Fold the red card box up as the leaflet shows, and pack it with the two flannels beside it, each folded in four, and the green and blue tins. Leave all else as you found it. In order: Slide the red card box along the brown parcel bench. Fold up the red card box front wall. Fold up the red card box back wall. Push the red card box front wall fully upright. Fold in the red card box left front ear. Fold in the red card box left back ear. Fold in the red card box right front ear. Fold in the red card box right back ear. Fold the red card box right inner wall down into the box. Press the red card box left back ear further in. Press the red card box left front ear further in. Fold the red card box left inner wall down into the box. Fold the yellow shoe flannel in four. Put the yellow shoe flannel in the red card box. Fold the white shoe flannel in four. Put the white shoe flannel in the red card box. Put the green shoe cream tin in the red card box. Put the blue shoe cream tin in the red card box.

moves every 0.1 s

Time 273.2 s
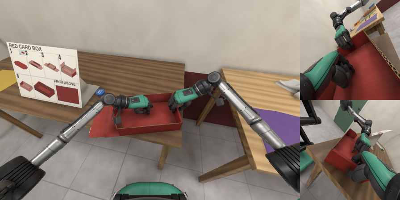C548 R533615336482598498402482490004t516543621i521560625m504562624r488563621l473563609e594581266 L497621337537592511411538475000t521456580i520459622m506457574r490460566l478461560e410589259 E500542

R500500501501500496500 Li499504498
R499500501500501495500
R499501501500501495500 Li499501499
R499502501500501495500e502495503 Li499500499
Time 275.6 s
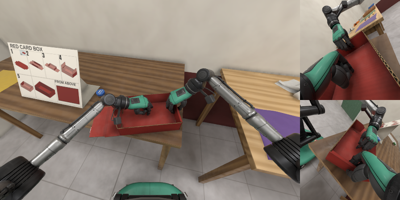C548 R532615337508600502401508490004t516542622i521560624m504561624r488562620l473560608e593577271 L497621337537592511411538475000t521456580i518457622m506457574r490460566l478461560e410590260 E500542

R501513501499500496500
R501513501
R501514501499500497500r500497500l500498499 Li498500500
hold
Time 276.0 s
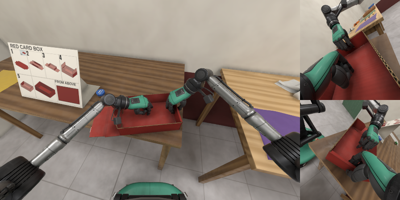C548 R532615337511599502401511490004t517541622i523560624m504561623r488561621l473560609e593577272 L497621337537592511411538475000t521456580i518457622m506457574r490460566l478461560e410590260 E500542

Li499501500
Li499502499
Rr500496499 Li500503499
Li500504498
hold
Li500504498
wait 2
R501514500499501497500 Li501505498
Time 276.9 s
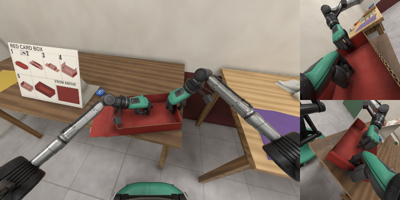C548 R532615337512599502401512490004t517541622i523559624m504560623r488560621l473559609e593577272 L497621337537592511411538475000t521456580i518458622m506457574r490460566l478461560e410590260 E500542

R501514500499501496500
R501515501499500495500
R501515501499500494500
R501516500499501494500 Li500504498
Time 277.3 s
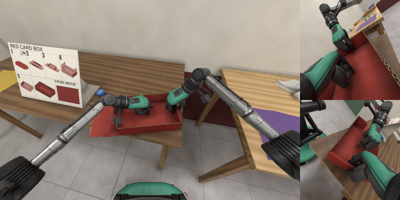C548 R532615337517599503402517490004t517540622i523559624m504560623r488560621l473559608e592577274 L497621337537592511411538475000t521456580i519459622m506457574r490460566l478461560e410590260 E500542

R502516501499501494500
R502516501499500494500 Li500503498
R502516501499500495500
L500510501i500503498
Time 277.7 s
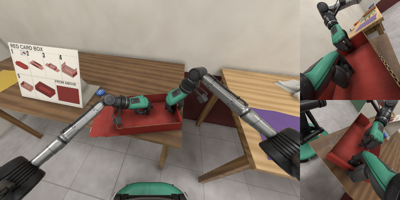C548 R532616337523597503403523491004t517539622i523558623m504559622r488559621l473559608e591576275 L497621337537592511411538475000t521456580i518458622m506457574r490460566l478461560e411590260 E500542

R503516501499500498500
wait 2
Li500504498
hold
Li501505498
hold
R504515501t502525488i498488496m500497499 Li501506497
R504513501t501509497i499496499m500499500r500499500
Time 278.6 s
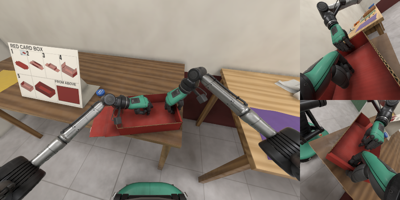C548 R532616337524597504403524491004t517539623i522558623m504559622r488559621l473559608e591576275 L497621337537592512411538475000t521456580i519458622m506457574r490460566l478461560e411590260 E500542

R503510500t500499500i500501500m500501500r500501500l500501500
R503506500t500499500r500502500l500502500 Li500507497
R503500500t500499500i501501500m500502500r500502500l500503500
Rt500498500i500501500m500502500r500502500l500503500
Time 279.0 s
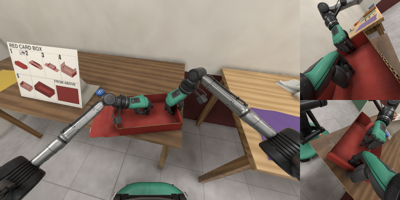C548 R532617336524597503403524491009t517537623i523560624m504561622r488561621l473560608e591576274 L497621337537592511411538475000t521456580i519460621m506457574r490460566l478461560e410589259 E500542

R502500501t500493500i500505500m500506500r500506500l500507500 L499509499i502507496
Rt499485501i500514501m500514502r500512500l500512501 Li502506497
Rt499486501i500517501m500514502r500511501l500512501 Li501504498
Rt499490501i498510501m500508502l499509500 Li500502498
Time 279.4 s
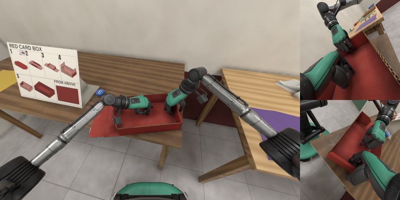C548 R532616336525597503404525491035t516525624i523574625m504574624r488572621l473573609e591576274 L497621337537592511411538475000t521456580i519461621m506457574r490460566l478461560e410589259 E500542

Ri498501500m500501501r500503500
Ri499496500m500498500 Li499500499
Rt500499500m500498500 Li499501500
Rt500499500
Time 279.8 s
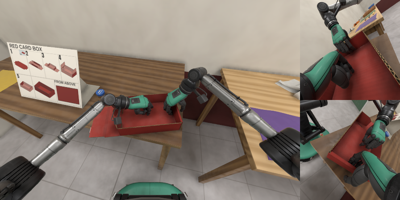C548 R532616336525597503404525491040t515520624i521574625m504575625r487575621l472577609e591576274 L497621337537592511411538475000t521456580i519459621m506457574r490460566l478461560e410589259 E500542

Li499502499
R500495501499500502500
R500484501499500505500 Li499501499
R501476501498500508500
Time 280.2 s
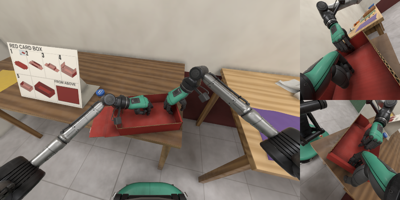C548 R532613336521598502403521491040t515519624i521574625m504574625r487575621l472577609e592575274 L497621337537592511411538475000t521456580i519459621m506457574r490460566l478461560e410589259 E500542

R501473501498500510500
R501473502498501511500 Li499502499
R500474502498502511500
R499477503499503512500 Li500502499
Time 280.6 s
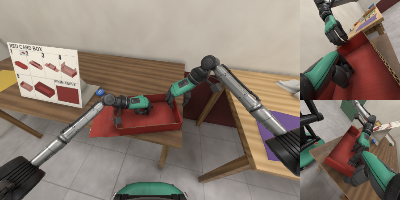C548 R532603336508600500401508491040t515519624i521574625m504574625r487575621l472577609e594574274 L497621337537592511411538475000t521456580i519459621m506457574r490460566l478461560e410589260 E500542

R498480503499504512500 Li500503499
R497484503499503510500
R496488503499503509500
R497493502499502506500
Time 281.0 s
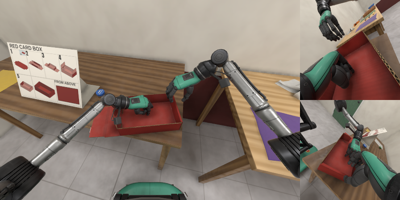C548 R531594337491600499400491495040t515519624i521574625m504574625r487575621l472577609e595575272 L497621337537592511411538475000t521456580i519460621m506457574r490460566l478461560e410589260 E500542

R499497502 Li500502499
Li499501499
hold
Li499500499
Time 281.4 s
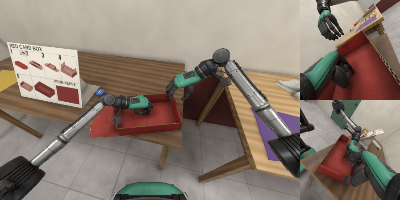C548 R530592337488599498401488497040t515519624i521574625m504574625r487575621l472577609e595575272 L497621337537592511411538475000t521456580i519459621m506457574r490460566l478461560e410589259 E500542

hold
Ri500501500
Rt515505501i500511500m500505502r500501501 Li499501500
Rt541526493i502533497m500521503r499513502l499504500
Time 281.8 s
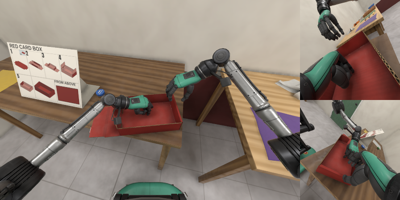C548 R530592337488599498401488497041t519520625i521577625m504576626r487575621l472577609e595575272 L497621337537592511411538475000t521456580i518459621m506457574r490460566l478461560e410589259 E500542

Rt551548477i504554483m500554494r498537498l496514498 Li499502499
Rt535562461i504550477m501567479r496555485l492529490 Li500503499
Rt499561455i503532478m501550476r496551476l490537480
Rt485539471i502515486m501518487l493528481
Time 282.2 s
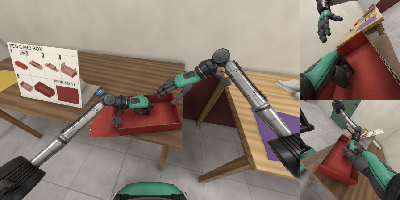C548 R530592337488599498401488497034t566594580i526639602m504648608r483637605l462613595e595575272 L497621337537592511411538475000t521456580i519460621m506457574r490460566l478461560e410589260 E500542

Rt490515489i501503497m500507493r499507494l498509493 Li500503498
Rt497500501i497493507m500496503r500497503l500502498
Rt498486510i491462525m499460519r501478514l500492506 Li500502499
Rt489472513i491430527m500412507r504429512l504462514
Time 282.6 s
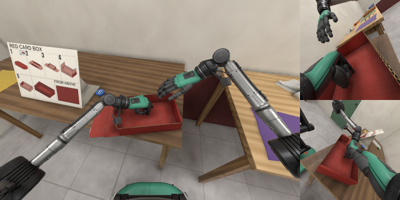C548 R530593337488599498401488497011t557593584i520617618m504622622r483624613l462613594e595575272 L497621337537592511411538475000t521456580i519460621m506457574r490460566l478461560e410589260 E500542

Rt478461507i496419513m502408468r507408476l513429496
Rt468457495i499448501m502442450r506432451l515434465
Rt477471493i500479497
Rt485483497i500496499r501496483l504493475
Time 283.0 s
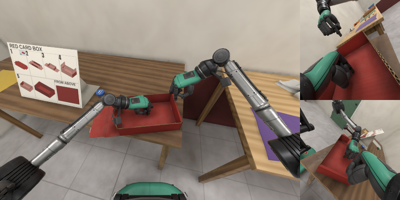C548 R530593337488599498401488497000t526548582i517553626m506544576r490540571l476538566e595575272 L497621337537592511411538475000t521456580i519460621m506457574r490460566l478461560e410589260 E500542

Rt494494498m500500496r500499493l503500491
R499502501t497498499i500497499r500500496l501500495
R497510501500499499500t499499498i500496499 Li499501499
R494518501500498496500
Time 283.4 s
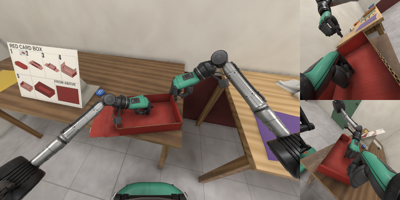C548 R529595337489599498401489496000t522545581i517549625m506544574r490540567l477538560e594575272 L497621337537592511411538475000t521456580i519460621m506457574r490460566l478461560e410589260 E500542

R492524501501497494500
R492526501502496494500
R493525501501497494500
R494521501501497495500 Li500502499
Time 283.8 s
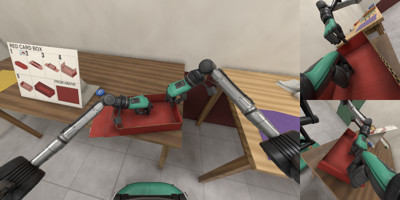C548 R526606337498600500400498491000t522544580i517548625m506544574r490540567l477538559e591577273 L497621337537592511411538475000t521456580i519459621m506457574r490460566l478461560e410589260 E500542

R496512501
Li500503499
hold
hold
R500501501
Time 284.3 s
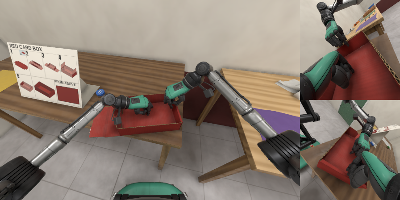C548 R526608337499600500401499490000t522544580i517548625m506544574r490540567l477538559e590577273 L497621337537592511411538475000t521456580i519460621m506457574r490460566l478461560e410589260 E500542

R500503501
R500505501
R500505501 Li500502499
R500505501
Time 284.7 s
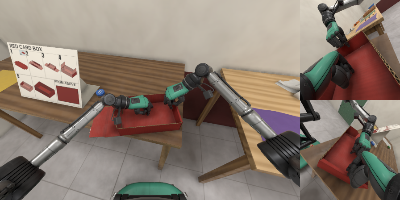C548 R526609337499600500401499490000t522544580i517548625m506544574r490540567l477538559e590578273 L497621337537592511411538475000t521456580i519460621m506457574r490460566l478461560e410589260 E500542

R500506501 Li500501499
R500507501 Li499501499
R500507501
R500500501t499500500
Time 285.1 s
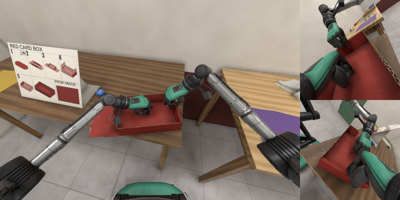C548 R526610338499600501400499490000t521545580i517548625m506544574r490540567l477538559e590578273 L497621337537592511411538475000t521456580i518459621m506457574r490460566l478461560e410590260 E500542

R500500501
Li500502499
Li500502499
Li500502499
hold
Li500503499
R498501501
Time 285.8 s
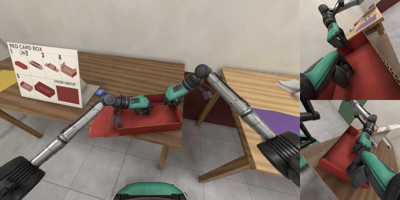C548 R526610338499600500401499490000t521545580i517548625m506544574r490540567l477538559e590578273 L497621337537592511411538475000t521456580i519460621m506457574r490460566l478461560e410589260 E500542

R497501500499500499500
R497502500
R497502501
R498503501
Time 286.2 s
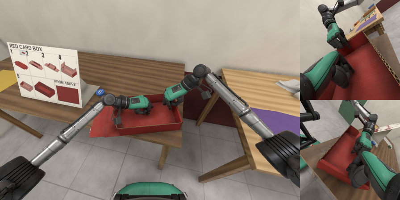C548 R525611337500600499400500490000t521545580i517548625m506544574r490540567l477538559e589578273 L497621337537592511411538475000t521456580i519460621m506457574r490460566l478461560e410589260 E500542

R499503501 Li500502499
R500504501t501499500 Li500501499
R501505501
R501506501 Li499501499
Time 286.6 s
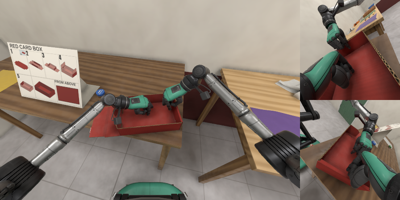C548 R524611338500600500401500490000t521545580i517548625m506544574r490540567l477538559e589578273 L497621337537592511411538475000t521456580i518459621m506457574r490460566l478461560e410589260 E500542

R501507501
R502508501t500499501 Li500502499
R503508501 Li500503499
hold
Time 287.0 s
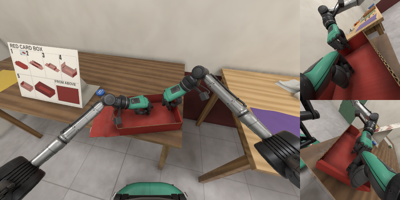C548 R524612338500600500401500490000t521545580i517548625m506544574r490540567l477538559e589579274 L497621337537592511411538475000t521456580i518458621m506457574r490460566l478461560e410590260 E500542

Rt500498501 Li500504498
R503507501
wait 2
R504508501t500497502
hold
R504510501t499497502
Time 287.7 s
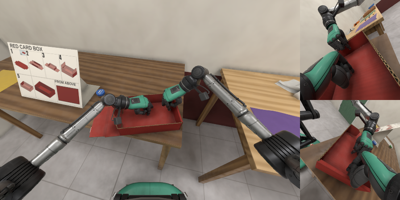C548 R524612338501600500401501490000t521545580i517548625m506544574r490540567l477538559e589579274 L497621337537592511411538475000t521456580i518459621m506457574r490460566l478461560e411590260 E500542

R505511501
R506512501 Li501504498
R506512501 Li501505498
R506513501t500496502
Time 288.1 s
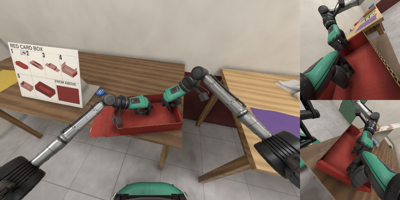C548 R524613338501600501401501490000t521545580i517548625m506544574r490540567l477538559e589579274 L497621337537592511411539475000t521456580i519458622m506457574r490460566l478461560e411590260 E500542

R506514502
hold
hold
R507513501
Rt500496503 Li500504498
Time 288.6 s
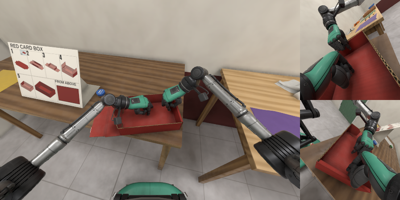C548 R524613338502600501401502490000t521545580i517548625m506544574r490540567l477538559e589579274 L497621337537592511411539475000t521456580i519458622m506457574r490460566l478461560e411590260 E500542

hold
Rt500495503
Li500503498
hold
R507511501
R509502502498500503500
R510492503498501505500
R507481504499503508500t500495503
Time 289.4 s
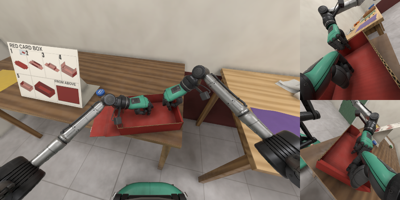C548 R525611338500600499400500490000t521544580i517548625m506544574r490540567l477538559e590578273 L497621336537592511411539475000t521456580i518457622m506457574r490460566l478461560e411589259 E500542

R502476502499503511500 Li501505498
R496477502499503511500t500501499 Li501505498
R493483502499503509500t500502498
R495491502499502505500
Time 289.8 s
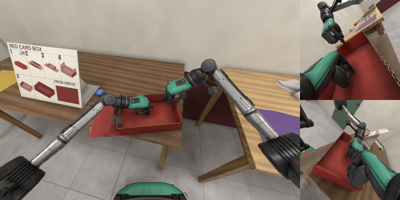C548 R524602338486599499401486495000t521542582i517548625m506544574r490540567l477538559e590578272 L497621337537592511411538475000t521456580i519458622m506457574r490460566l478461560e410589260 E500542

R498497501t500502499
hold
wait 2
Li500504498
R498501501500500501500 L498503499499500501500
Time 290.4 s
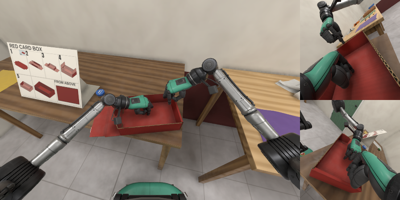C548 R523601338484599498401484496000t521544581i517548625m506544574r490540567l477538559e590579272 L497621337537592511411538475000t521456580i518458622m506457574r490460566l478461560e410590259 E500542

R494502501500501502500 L497492500499499502500
R491502501500502503500 L497479501499498503500
R490502500500502504500 L496471500499498503500i498496502
R490503498501501505500 L493471499499497503500i498492504
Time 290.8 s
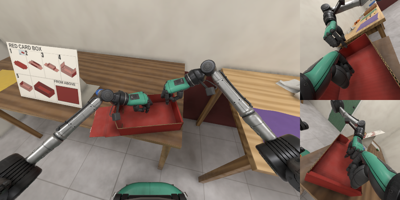C548 R520601338480598498402480498000t521544581i517548625m506544574r490540567l477538559e589580271 L495614336533594510410535472000t521456580i519460622m506457574r490460566l478461560e408587260 E500542

R489504499501501505500 L489474499499494503500
R488504499500502505500 L480477500498491504500
R488506499500503506500 L470479500497488504500i500498501
R488507499501502506500 L462481500498487504500
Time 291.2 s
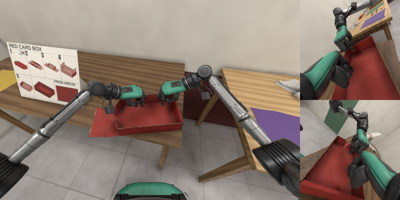C548 R514603338472596500404472500000t521544581i517548625m506544574r490540567l477538559e587583269 L487603336527596512413529460000t521456580i517454624m506457574r490460566l478461560e401583259 E500542

R488508499500502506500 L458485499498487504500
R488509499500502506500 L458490501497487504500
R488511498501502506500 L461496503497487504500
R490512499501503506500 L463499505497486503500
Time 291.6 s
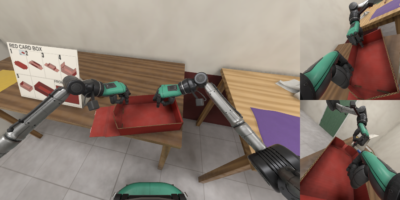C548 R509607338464593501407464503000t521544581i517548625m506544574r490540567l477538559e585587266 L469599337519597513422523442000t521456580i518452625m506457574r490460566l478461560e391576253 E500542

R491512499500503506500 L462501506498486503500
R492512499500502505500 L465502507498487503500
R493513499500501504500 L470502508498488503500
R495513499 L478502509498489502500
